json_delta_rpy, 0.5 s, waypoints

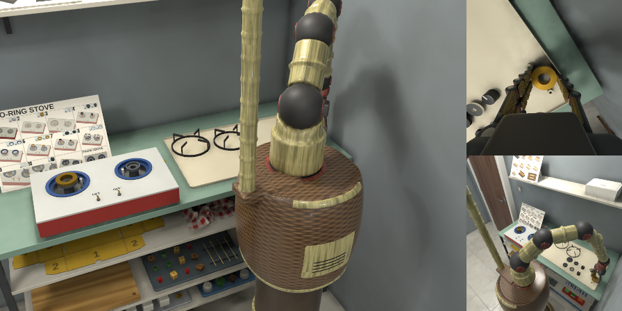R 502 -391 35, 0 1 -100, -58 -82 0, 58. Base. Camera -943 639 1079, 76 -34 -55, -40 -92 1

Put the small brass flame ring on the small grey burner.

{"arm": {"position": {"x": 0.3, "y": 45.3, "z": 35.8}, "rotation": {"roll": -0.1, "pitch": -0.2, "yaw": 0.0}, "grip": 0.35}, "base": {"forward": 0.4, "left": 0.3, "turn_left": 0.0}}
